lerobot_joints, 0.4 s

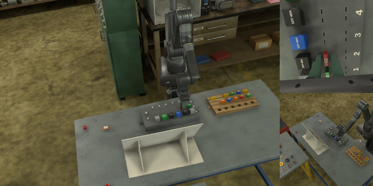R joints -9 40 91 0 50 85, 544 10 69, 0 0 -100, -97 -24 0, 20. Torso joints 501. Base. Camera 1976 -102 1406, -76 -8 -64, -2 100 -9
{"j1.pos": -9.0, "j2.pos": 39.8, "j3.pos": 90.6, "j4.pos": -0.1, "j5.pos": 49.8, "j6.pos": 85.2, "grip.pos": 18, "t1.pos": 501.0, "forward.pos": 0.0, "left.pos": 0.0, "turn_left.pos": 0.0}

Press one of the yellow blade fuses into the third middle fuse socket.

{"j1.pos": -13.7, "j2.pos": 33.6, "j3.pos": 91.3, "j4.pos": -0.1, "j5.pos": 55.1, "j6.pos": 89.9, "grip.pos": 18, "t1.pos": 500.9, "forward.pos": -0.1, "left.pos": -0.1, "turn_left.pos": 0.0}
